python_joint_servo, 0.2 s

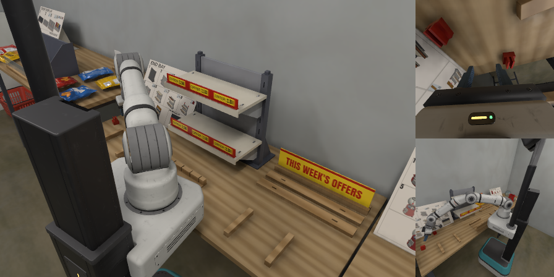R joints -51 73 52 11 30 159, 561 643 61, 20 40 -90, -89 45 0, 50. Torso joints 515. Base. Camera -397 -485 810, 70 46 -54, 55 -84 0
arm.servo_j([-0.882, 1.280, 0.904, 0.200, 0.518, 2.770])
arm.gripper.move(0.050)
torso.move(0.515)
base.move(0.000, 0.000, 0.000)

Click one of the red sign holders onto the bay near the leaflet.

arm.servo_j([-0.882, 1.278, 0.908, 0.201, 0.513, 2.768])
